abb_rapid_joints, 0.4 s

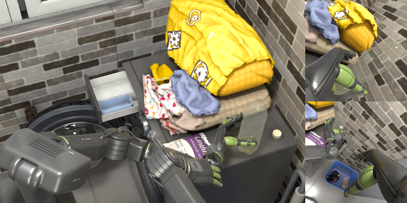R joints 116 19 -94 114 -103 88 -84, 427 5 263, 0 0 -100, 100 0 0, 96, tips 15 -12 123, 21 106 124, 4 106 125, -13 107 122, -28 104 102. L joints 53 15 -67 62 140 72 8, 726 182 124, 99 -12 0, -12 -99 -1, 96, tips 15 12 123, 21 -106 124, 4 -106 125, -13 -107 122, -28 -104 102. Torso joints 436. Camera 35 -578 1483, 26 57 -78, 91 -41 0
T_ROB_R: MoveAbsJ [115.9,18.9,-93.6,113.8,-102.6,87.8,-84.5], vmax, fine, tool0;
T_ROB_R: g_MoveTo 96.0;
T_ROB_R: Set_thumb [14.9,-12.0,123.1];
T_ROB_R: Set_index [21.1,105.6,124.2];
T_ROB_R: Set_middle [3.9,106.3,125.3];
T_ROB_R: Set_ring [-12.6,106.7,121.6];
T_ROB_R: Set_little [-28.2,104.3,102.2];
T_ROB_L: MoveAbsJ [52.7,14.8,-67.3,61.6,140.4,72.5,7.8], vmax, fine, tool0;
T_ROB_L: g_MoveTo 96.0;
T_ROB_L: Set_thumb [15.0,12.2,123.0];
T_ROB_L: Set_index [20.9,-105.7,124.2];
T_ROB_L: Set_middle [4.0,-106.5,125.2];
T_ROB_L: Set_ring [-12.5,-106.9,121.5];
T_ROB_L: Set_little [-28.1,-104.4,102.2];
Set_torso [436.4];

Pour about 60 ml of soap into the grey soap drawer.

T_ROB_R: MoveAbsJ [116.0,18.9,-93.5,113.8,-102.5,87.9,-84.5], vmax, fine, tool0;
T_ROB_L: MoveAbsJ [54.5,11.4,-66.7,53.9,140.2,68.8,9.4], vmax, fine, tool0;
T_ROB_L: Set_thumb [15.0,12.0,123.1];
T_ROB_L: Set_index [20.9,-105.3,124.5];
